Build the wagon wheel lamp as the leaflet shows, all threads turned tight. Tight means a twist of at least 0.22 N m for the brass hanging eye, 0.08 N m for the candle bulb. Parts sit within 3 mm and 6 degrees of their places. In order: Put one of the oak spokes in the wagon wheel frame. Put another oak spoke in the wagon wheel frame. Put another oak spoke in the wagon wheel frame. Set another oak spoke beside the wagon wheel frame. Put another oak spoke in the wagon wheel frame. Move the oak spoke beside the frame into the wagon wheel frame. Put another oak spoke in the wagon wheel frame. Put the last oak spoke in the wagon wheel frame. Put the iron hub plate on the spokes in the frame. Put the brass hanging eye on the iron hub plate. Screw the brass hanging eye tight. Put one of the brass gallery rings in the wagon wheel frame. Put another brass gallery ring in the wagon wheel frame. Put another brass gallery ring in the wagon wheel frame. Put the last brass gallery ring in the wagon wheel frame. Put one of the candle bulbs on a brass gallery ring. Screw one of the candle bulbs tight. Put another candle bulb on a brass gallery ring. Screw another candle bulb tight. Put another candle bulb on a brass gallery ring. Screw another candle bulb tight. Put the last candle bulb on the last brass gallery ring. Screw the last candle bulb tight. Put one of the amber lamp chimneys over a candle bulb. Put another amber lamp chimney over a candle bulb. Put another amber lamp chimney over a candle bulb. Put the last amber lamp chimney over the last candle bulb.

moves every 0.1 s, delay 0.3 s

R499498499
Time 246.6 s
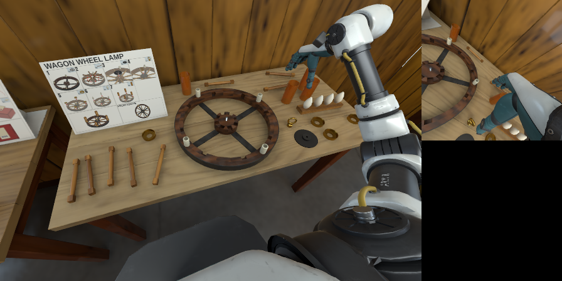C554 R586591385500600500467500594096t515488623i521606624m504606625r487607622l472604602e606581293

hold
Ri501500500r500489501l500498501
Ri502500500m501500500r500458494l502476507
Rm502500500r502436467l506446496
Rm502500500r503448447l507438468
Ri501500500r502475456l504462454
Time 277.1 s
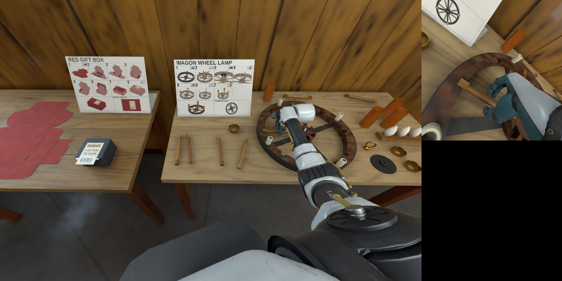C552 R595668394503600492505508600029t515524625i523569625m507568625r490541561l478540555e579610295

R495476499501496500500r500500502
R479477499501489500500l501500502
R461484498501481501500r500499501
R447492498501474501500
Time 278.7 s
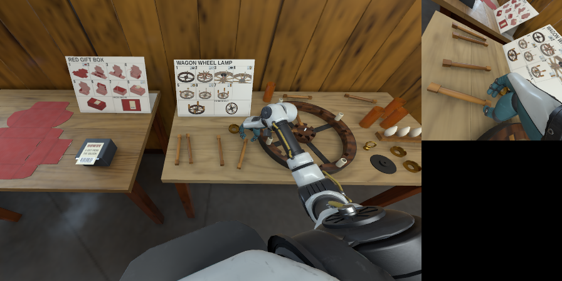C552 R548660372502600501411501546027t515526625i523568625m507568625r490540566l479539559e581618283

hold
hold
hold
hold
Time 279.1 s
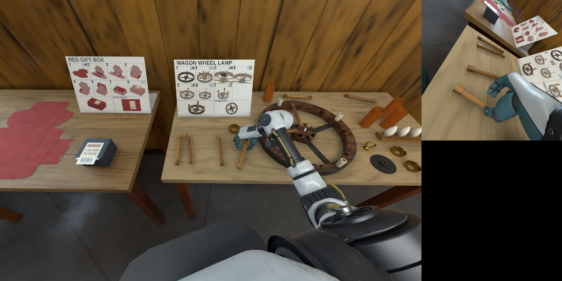C552 R544664364500600500405500532027t515526625i523568625m507568625r490540566l479539559e580619281

hold
R500499500
hold
hold
R499498500
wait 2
R499510499
R500520499
R500523499500499500500
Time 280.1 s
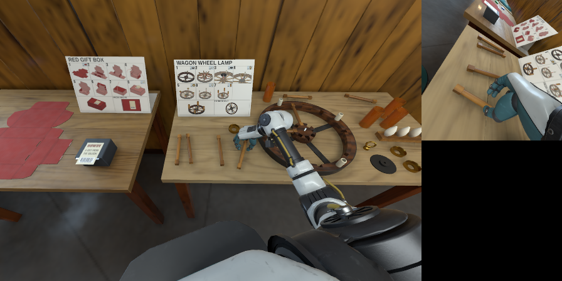C552 R545664365500600500405500533027t515526625i523568625m507568625r490540566l479539559e580619281

R500518499
R499510499
hold
hold
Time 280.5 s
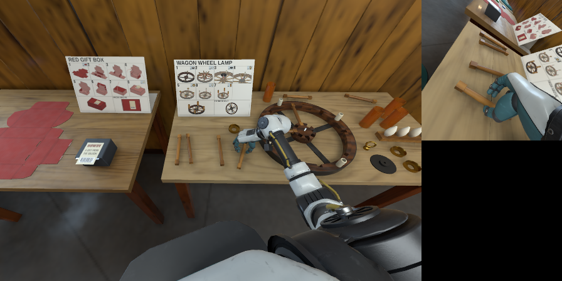C552 R545672365500600500405500532027t515526625i523568625m507568625r490540566l479539559e577621281

Rt500506500i500496500m500495500
hold
Ri500496500m500495500
Rt499505500i500495500m500495500
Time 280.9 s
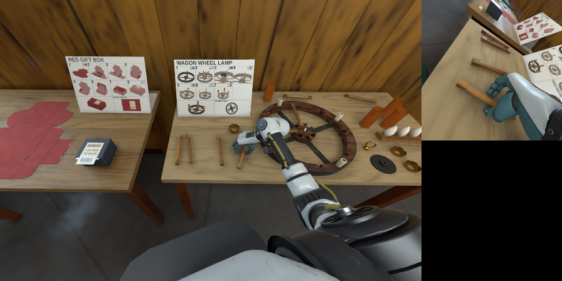C552 R545674365500600500405500532025t515527625i523567625m507567625r490540566l479539559e576621281

R499499499t499505500m500495500
Rt500501500i500495500m500497500
Rt500504499i500499500m500498499
Rt501508497i500498499m499497498r500501499l500500499
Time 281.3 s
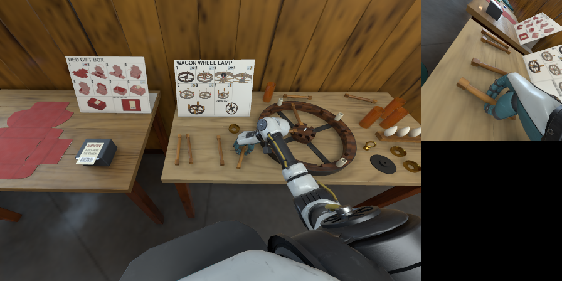C552 R545673365500600500405500532015t515532625i523562626m507562626r490540566l479539559e577621281

R500497499t501513496i499497498m499495497r500500497l500500497
R499485499500501500500t501512496i499496498
R499469500i499494498m500494498r500500497
R499454500500503500500r500500497l501501498
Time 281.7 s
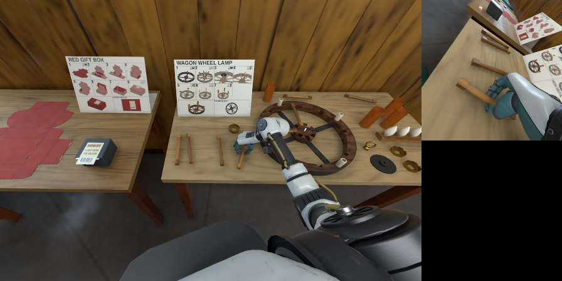C552 R545673365500600500405500532014t515533624i524562625m506561625r490540565l479539558e577621281

R502447500500506500500t500510497l501501498
R514449501500508500500r500500497l501501498
R528457502500509500500r500500497l500500498
R543471504500509500500
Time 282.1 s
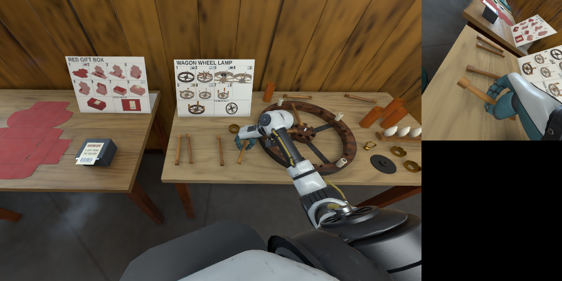C552 R545661365500600500406500535013t516533624i523561625m506561625r490540561l479540556e581619281

R551484506500510501500r500501497l500500498
R556493507500511501500
R556497507500511500500
R557498506500510500500r499501499l500501499
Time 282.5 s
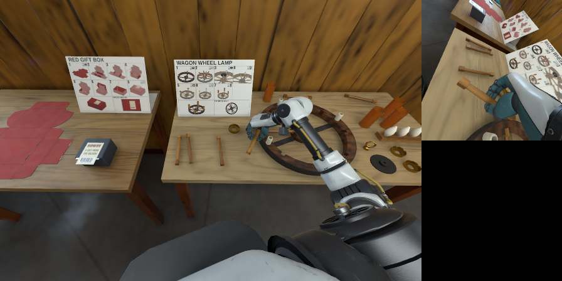C552 R560646367500600500412500548013t515533624i523561625m506561625r490540558l479540553e601604280

R556499506500510500500
R556502507500510499500
R554508507500510499500r500502499
R545520505500509499500
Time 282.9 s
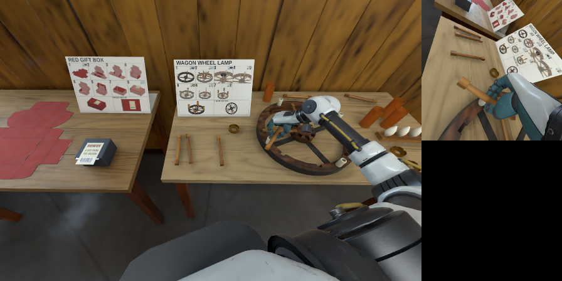C552 R583646369499600500420500560013t515533624i523561625m506561625r490541556l478541552e613588278

R533530503500507500500
R517533501500505500500
R506527500500504499500
R500515499
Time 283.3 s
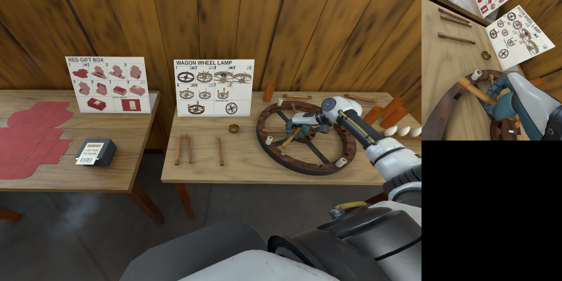C552 R600651372500600500427500569013t515533624i523561625m506561625r490543556l478542551e613586279

hold
R498499499
hold
hold
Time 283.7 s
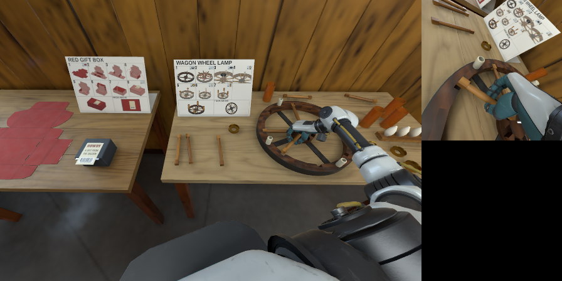C552 R604661372500600499431501572013t515533624i523561625m506561625r490543556l478542551e609594280

R499499499500499499500
R499500498499498498500
R499501498
R499501498
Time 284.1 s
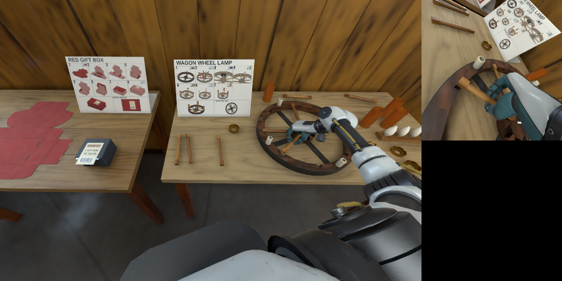C552 R604661372500600499430501572013t515533624i523561625m506561625r490543556l478542551e608594280

R500503499
R500504499
hold
hold
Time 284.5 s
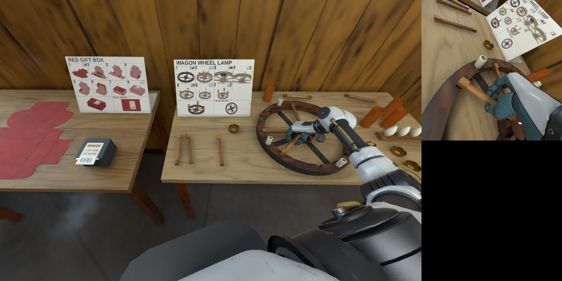C552 R604663372502600499429502571013t515533624i523561625m506561625r490543556l478542551e607596281

R499498499
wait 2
R499502499500500499500
R499506499
R498507499499500499500
R499506499
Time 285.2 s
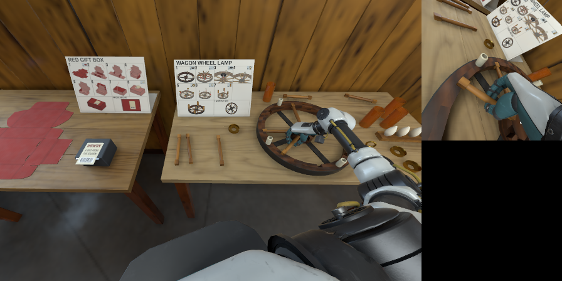C552 R604664372502600499429502571013t515533624i523561625m506561625r490543556l478542551e607596281

R499503499
R499500499
hold
hold
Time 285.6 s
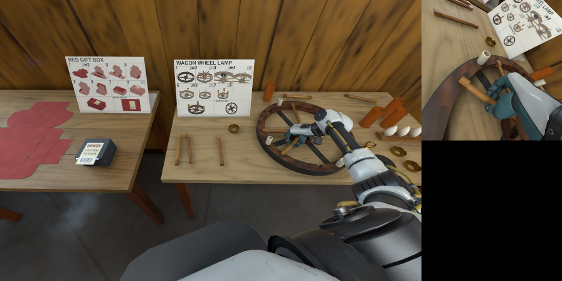C552 R604668372503600498429504571013t515533624i523561625m506561625r490543556l478542551e604599282

Rt500505499i500498500m500497499
Rt501500500i500499500m500499500
R499497499t500498500i500502500m500502500
Rt500496500i500504500m500505500
Rt500494500i500507500m500507500r500499502l500499502
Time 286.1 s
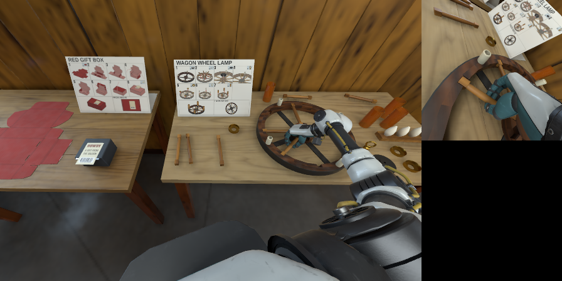C552 R604668372503600498429504571013t515533624i523561625m507561625r490543556l478542551e604599282

Ri500505500r500497503l500499504
Rt500497500m500503500r500499505l500499503
Rr500499503l501498503
Rr500501505l501498503
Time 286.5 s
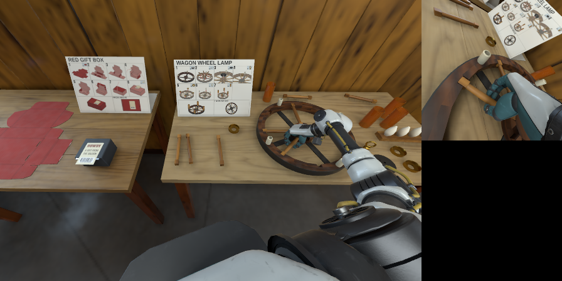C552 R604667372503600498429504571022t515528625i524565625m507565626r490543556l478541552e604599282

R499497499r500499505l501499503
R499490499r500499505
R498478500501499500500l500500502
R487475505501498500500
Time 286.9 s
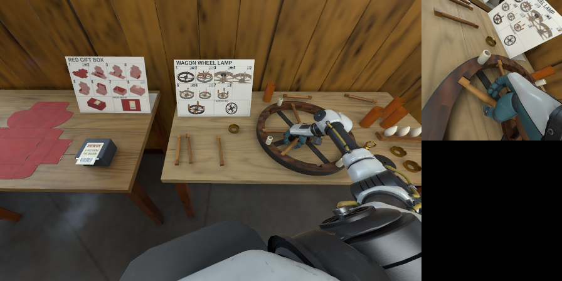C552 R604667372503600498429504571028t515526625i524568625m507568626r490541562l479539557e604599282

R470482514500496500500
R455491522500494500500
R448495526500493500500
R447497527500493500500
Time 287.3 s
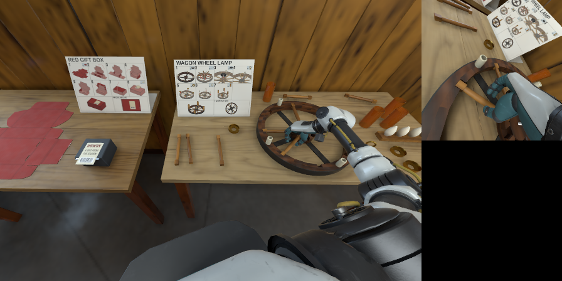C552 R601661373503600498428503569028t515525625i524568625m507568626r490540566l478539559e605597283

R448498526500492500500
R448498526500491500500
R449498525500491500500
R448498523501491500500
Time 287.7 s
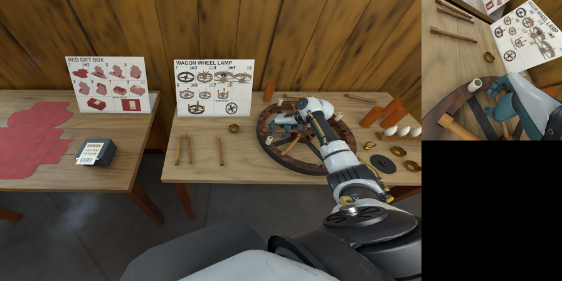C552 R581659384503600499422503562028t515525625i524568625m507568626r490540566l478539559e587605294

R446498520501490500500
R445498516500490501500
R444497512500490501500
R443497507501490500500
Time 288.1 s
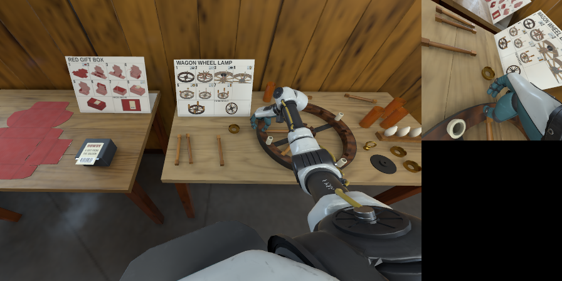C552 R561660394503600499414503552028t515525625i524568625m507568626r490540566l478539559e567604307

R443498502501490500500
R443498497501490500500
R444498492500490501500
R444498487500490501500
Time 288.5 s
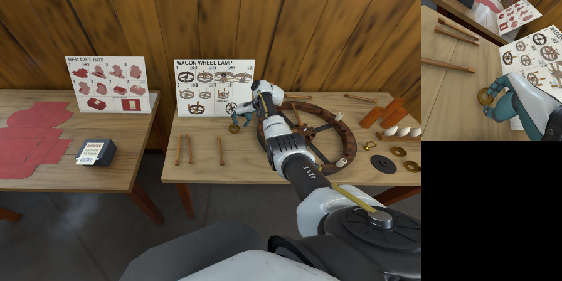C552 R542659399502600499409502540028t515525625i524568625m507568626r490540566l478539559e555599314

R445498483500490500500
R446498479500490500500
R447498475500491501500
R449498473500491501500
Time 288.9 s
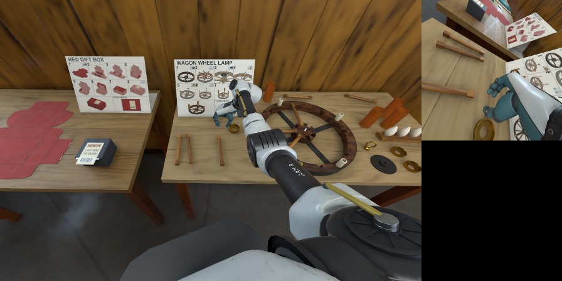C552 R519659397501600500404501527028t515525625i524568625m507568626r490540566l478539559e542598315

R449498471500491501500
R450498471500491500500
R449499470500492500500
R450500471500493500500
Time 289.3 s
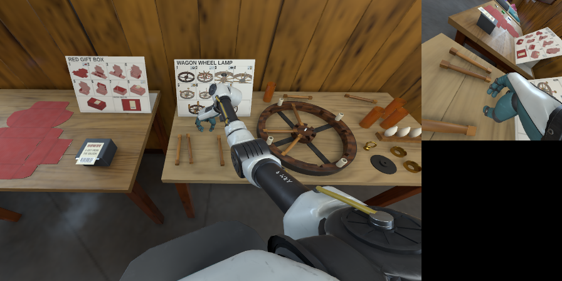C552 R498660388501600500401501514028t515525625i524568625m507568626r490540566l478539559e532604310

R454502473500494501500
R463505478500495501500
R475510485500496500500
R486511491
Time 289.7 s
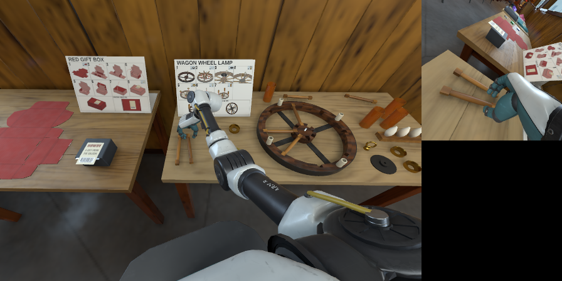C552 R478660377501600500400501503028t515525625i524568625m507568626r490540566l478539559e520607303

R494506496500499500500
hold
hold
hold
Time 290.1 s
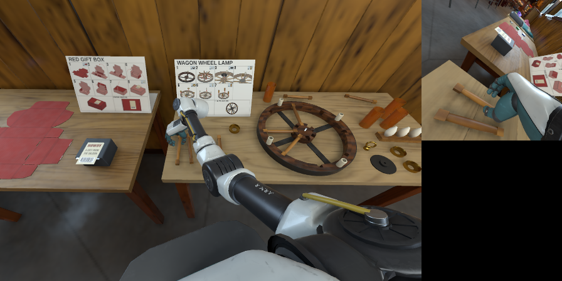C552 R467664371500600500400500497028t515525625i524568625m507568626r490540566l478539559e514607300

R499509499
R499520499
R500523499
R500518499
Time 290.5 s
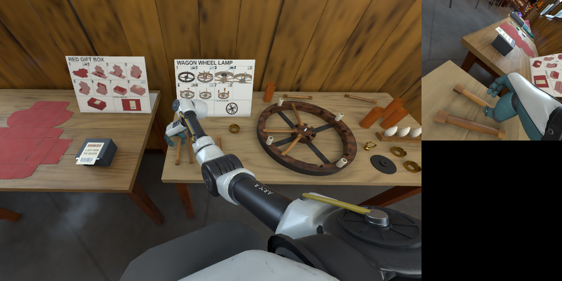C552 R466665371500600500400500497028t515525625i524568625m507568626r490540566l478539559e514606300

R500510498
hold
hold
hold
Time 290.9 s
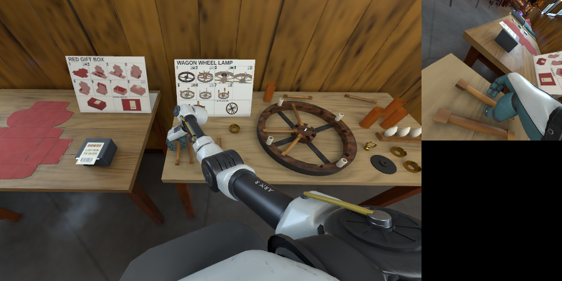C552 R466673371500600500400500497028t515525625i524568625m507568626r490540566l478539559e514604302

hold
Rt500506500i500495500m500494500
hold
Rm500494500
Rt500505500i500495500m500494500
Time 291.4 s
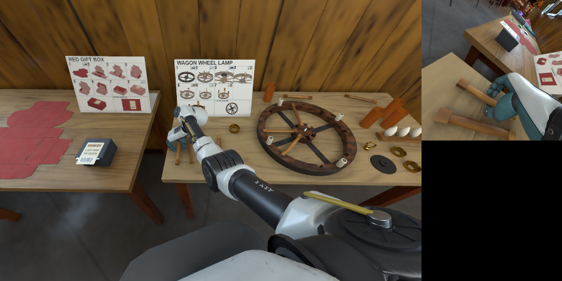C552 R466674371500600500400500497026t515526625i524567625m507567626r490540566l478539559e514604302

Rt500505500i500495500m500494500
Rt500501499i500495500m500499499
Rt500504499i500499500m500498499
Rt500509497i499498499m499496498r500500499
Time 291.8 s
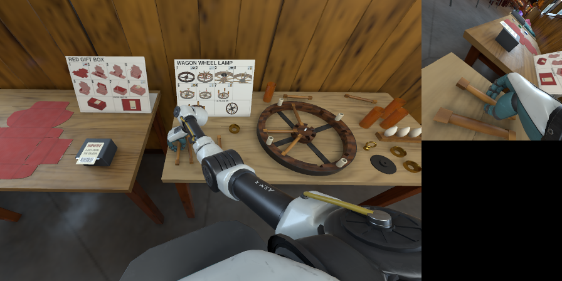C552 R466673371500600500400500497016t515531625i524562625m507561626r490540566l478539559e514604302

Rt501513497i499497499m499494498r500500497l501501497
Ri499496498
R499491499r500500497
R499477499500501500500i499495498r500500497l501500498
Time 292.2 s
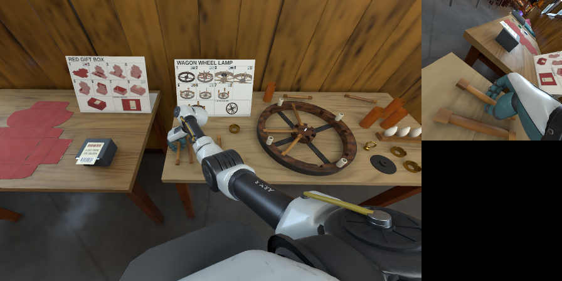C552 R466674371500600500400500497014t515532625i523561626m506560626r490540565l479539559e514604302

R499462500500506500500r500500497l500500498
R500450499500512500500
R508448499500517500500t500511497r500500497l500500498
R521452501500520500500
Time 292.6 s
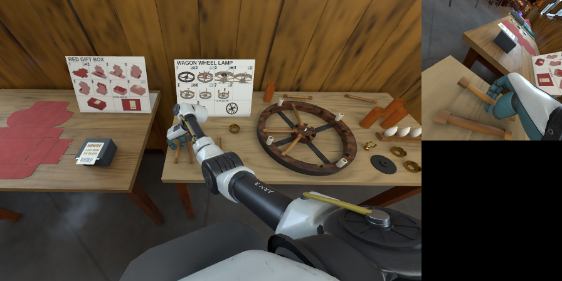C552 R466666371500600500400500500013t515532625i523561625m506560626r490540561l479539555e514607299

R536464505500523500500r500501497l500501498
R548477508500525500500
R554489508500526500500
R556496508500527499500r499501499l500501499
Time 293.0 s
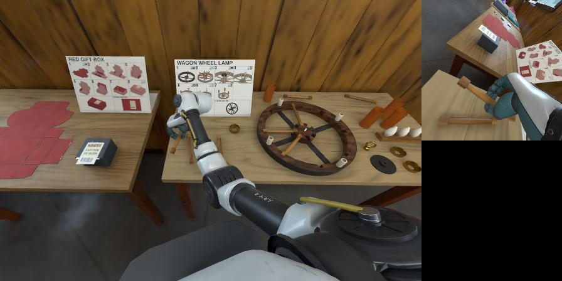C552 R472649372500600500403500522013t515532625i523561625m506560626r490540559l479540553e515612294

R556498508500528499500
R556498508500529500500
R556498508500530500500r500501499l500501499
R556499507500530500500
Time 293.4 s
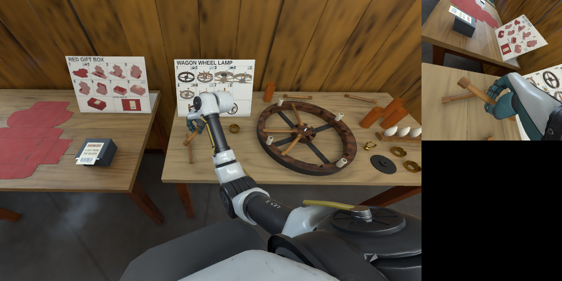C552 R493646375500600500417500556013t515532625i523561625m506560626r490541557l478541552e526620290

R557499506500532499500
R556498504500532499500
R557498502500533500500
R557498501500533500500
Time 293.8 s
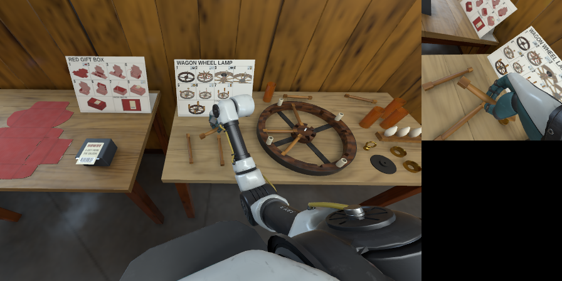C552 R519646379500600500452500588013t515532625i523561625m506560626r490542556l478542551e544626285

R556499499500533500500
R557498498500533499500
R557498495500533499500
R557498494500534499500
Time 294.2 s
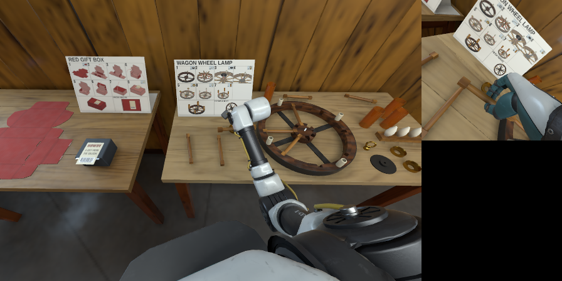C552 R542646380499600500495500600013t515532625i523561625m506560626r490542556l478542551e557626282

R556498492500533500500
R556499490500532500500
R556498488500532500500
R555498487500532499500
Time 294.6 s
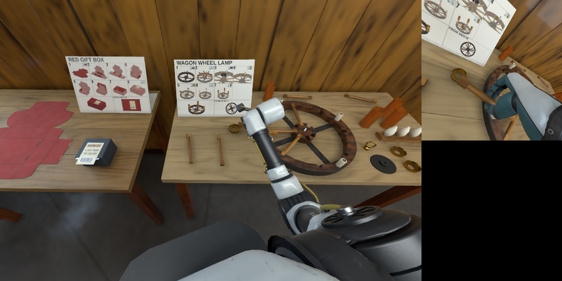C552 R562646378500600500535500594013t515532625i523561625m506560626r490542556l478542551e567625281

R555498486500531499500
R555498484499530499500
R554498484500528500500
R554498484500527500500
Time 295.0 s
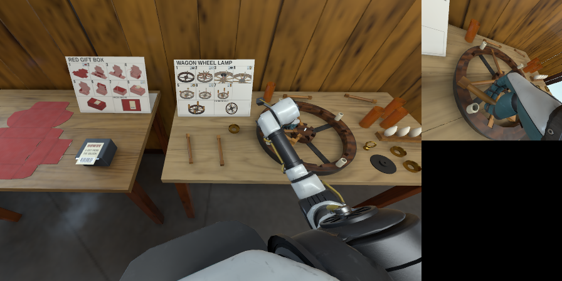C552 R584646374500600500572500570013t515532625i523561625m506560626r490542556l478542551e580620279

R555500484500526500500
R555504484500525500500
R548513486500522499500
R538525489500520499500
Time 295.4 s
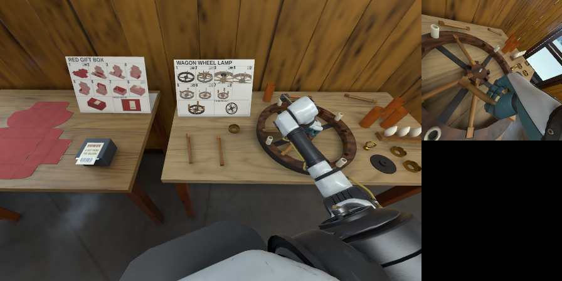C552 R607646367499600500593500537013t515532625i523561625m506560626r490542556l478542551e593613278

R524532493500517500500t499511497i500495499r500501500
R510531496500513500500
R501522498500508499500
hold
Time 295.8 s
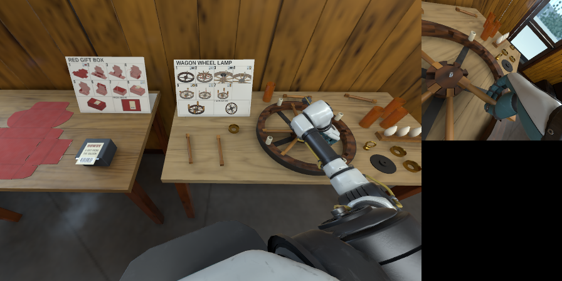C552 R625653363500600500600500508013t515532625i523561625m506560626r490542556l478542551e599607278

R499501500
hold
hold
R499499499499500502500
